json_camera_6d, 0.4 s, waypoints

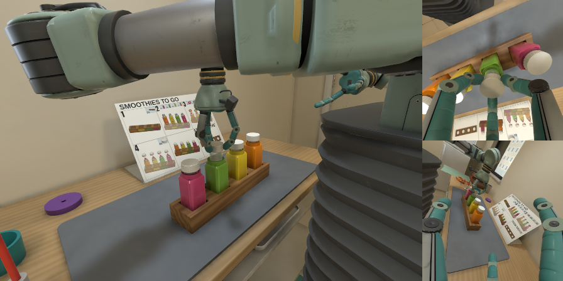R 401 -185 681, -95 22 -24, -30 -30 91, 142, tips 0 -82 147, 71 41 147, -71 41 147. L 10 10 509, 4 95 31, -60 28 -75, 34, tips 0 24 145, 22 -13 145, -22 -13 145. Base. Camera 346, -5 -95 -31
{"right": {"position": [0.401, -0.185, 0.681], "rotation": [-0.123, -0.930, -0.347, -0.299, -0.299, 0.906], "gripper": 0.142, "thumb": [0.000, -0.082, 0.147], "index": [0.071, 0.041, 0.147], "middle": [-0.071, 0.041, 0.147]}, "left": {"position": [0.010, 0.010, 0.509], "rotation": [0.799, 0.155, -0.581, -0.600, 0.276, -0.751], "gripper": 0.034, "thumb": [0.000, 0.024, 0.145], "index": [0.022, -0.013, 0.145], "middle": [-0.022, -0.013, 0.145]}, "base": [0.000, 0.000, 0.000]}

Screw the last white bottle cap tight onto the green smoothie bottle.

{"right": {"position": [0.401, -0.185, 0.680], "rotation": [-0.124, -0.929, -0.348, -0.299, -0.299, 0.906], "gripper": 0.142, "thumb": [0.000, -0.082, 0.147], "index": [0.071, 0.041, 0.147], "middle": [-0.071, 0.041, 0.147]}, "left": {"position": [0.010, 0.021, 0.513], "rotation": [0.804, 0.152, -0.575, -0.593, 0.276, -0.756], "gripper": 0.019, "thumb": [0.000, 0.004, 0.136], "index": [-0.005, 0.002, 0.130], "middle": [0.004, 0.003, 0.130]}, "base": [0.000, 0.000, 0.000]}
